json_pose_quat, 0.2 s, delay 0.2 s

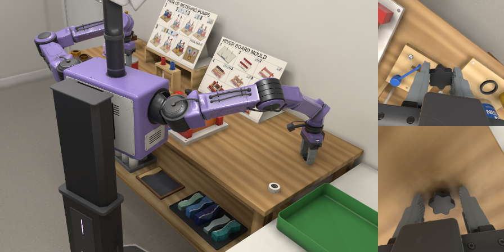R 518 -567 17, 0 0 -100, -74 -68 0, 56. L 455 329 187, 0 1 -100, -14 99 1, 34. Base. Camera -906 -912 958, 72 46 -51, 56 -83 4
{"right": {"position": [0.518, -0.567, 0.017], "rotation": [0.001, -0.915, 0.402, 0.001], "gripper": 0.056}, "left": {"position": [0.455, 0.329, 0.187], "rotation": [0.001, 0.069, -0.998, -0.003], "gripper": 0.034}, "base": [0.000, 0.000, 0.000]}

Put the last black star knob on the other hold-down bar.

{"right": {"position": [0.519, -0.567, 0.017], "rotation": [0.001, -0.915, 0.403, 0.000], "gripper": 0.016}, "left": {"gripper": 0.024}, "base": [0.000, 0.000, 0.001]}
